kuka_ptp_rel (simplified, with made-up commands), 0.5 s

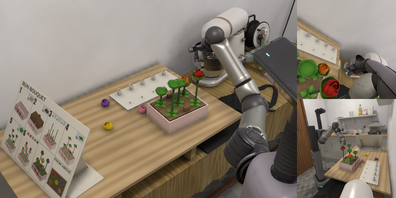R joints 113 128 116 83 -136 -98 26, 27 -704 396, 0 0 -100, -6 -100 -1, 67, tips 13 0 105, 19 79 106, 5 79 106, -9 34 55. Torso joints 700. Base. Camera 501 516 1167, -17 -79 -59, -98 19 2

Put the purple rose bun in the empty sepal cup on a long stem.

PTP_REL {A1 -3.40, A2 -0.87, A3 2.86, A4 -1.24, A5 1.38, A6 -0.62, A7 0.10}
GRIP(66.4)
SET_torso({t1 1.0})
